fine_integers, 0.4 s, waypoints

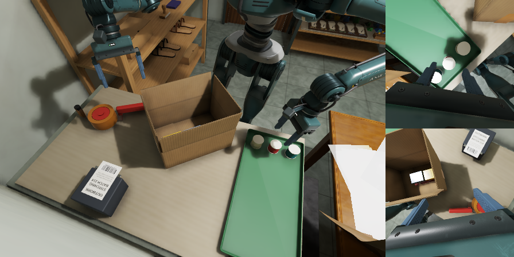R 628 -97 276, 18 36 -91, 90 -44 0, 110. L 345 372 124, 17 -12 -98, -58 -81 0, 62. Base. Camera 833 405 682, -42 -41 -81, -69 73 -1
62847,-9709,27561,-24388,-15272,-5165,10973,34525,37211,12390,29164,-9394,3085,6221,0,0,0

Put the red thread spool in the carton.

62844,-9722,27582,-24345,-15249,-5238,10973,34467,37288,5743,29233,-9343,3020,6221,-20,5,3
